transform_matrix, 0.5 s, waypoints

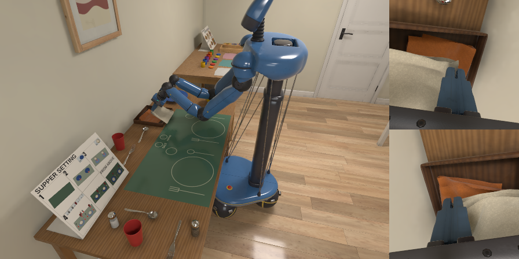R 715 -69 883, 56 1 -83, -83 -1 -56, 3. L 714 79 883, 56 0 -83, 83 0 56, 2. Base. Camera 21 1452 1719, 22 -80 -56, -97 -26 -1
right matrix: 0.009 -0.829 0.559 0.715 -1.000 -0.007 0.006 -0.069 -0.001 -0.559 -0.829 0.883; gripper: 0.003
left matrix: -0.002 0.831 0.556 0.714 1.000 0.003 0.000 0.079 -0.001 0.556 -0.831 0.883; gripper: 0.002
base: 0.000 0.000 0.000

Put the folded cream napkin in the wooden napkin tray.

right matrix: 0.010 -0.849 0.528 0.772 -1.000 -0.008 0.006 -0.069 -0.001 -0.528 -0.849 0.840; gripper: 0.005
left matrix: -0.004 0.851 0.526 0.771 1.000 0.004 0.000 0.080 -0.003 0.526 -0.851 0.840; gripper: 0.000
